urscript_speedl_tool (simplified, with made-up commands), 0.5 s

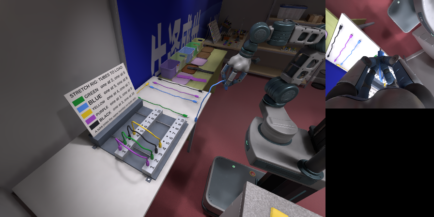R 359 423 706, -18 98 10, -49 0 -87, 2, tips 0 -8 160, 11 0 160, 0 13 160, -14 0 159. Base. Camera 1515, 1 66 75, 100 -1 0

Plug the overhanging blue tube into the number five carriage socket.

speedl(in_tool([0.014, 0.111, 0.004, -0.02, 0.00, -1.33]), a=5)
rq_move(255)
set_thumb([0.000, 0.000, 0.000])
set_index([0.000, 0.000, 0.000])
set_middle([0.000, 0.000, 0.000])
set_ring([0.000, 0.000, 0.000])
set_base([0.000, 0.000, 0.000])
